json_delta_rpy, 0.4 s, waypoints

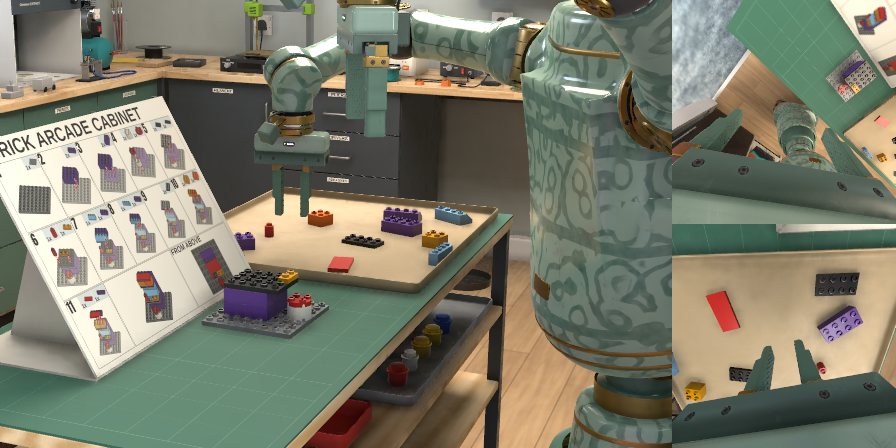R 465 -306 78, 0 0 -100, 95 -32 0, 29. L 446 216 306, 0 0 -100, 0 -100 0, 110. Base. Camera 664 1408 499, -15 -96 -25, -99 15 1

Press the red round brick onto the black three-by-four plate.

{"right": {"position": {"x": 24.9, "y": -100.2, "z": -25.0}, "rotation": {"roll": -0.5, "pitch": 0.2, "yaw": 4.0}}, "left": {"position": {"x": 0.1, "y": 0.2, "z": -0.1}}}
